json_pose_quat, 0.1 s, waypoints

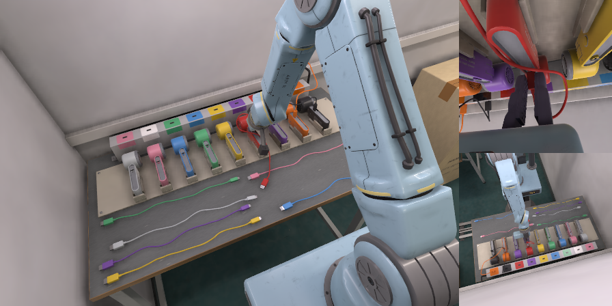R 594 7 73, 56 1 -83, -1 100 0, 11. Base. Camera 18 260 640, 65 -19 -73, -36 -93 -8
{"arm": {"position": [0.594, 0.007, 0.073], "rotation": [0.296, -0.007, 0.955, 0.003], "gripper": 0.011}, "base": [0.000, 0.000, 0.000]}

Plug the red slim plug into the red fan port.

{"arm": {"position": [0.594, 0.007, 0.072], "rotation": [0.301, -0.009, 0.953, 0.008], "gripper": 0.000}, "base": [0.000, 0.001, 0.000]}
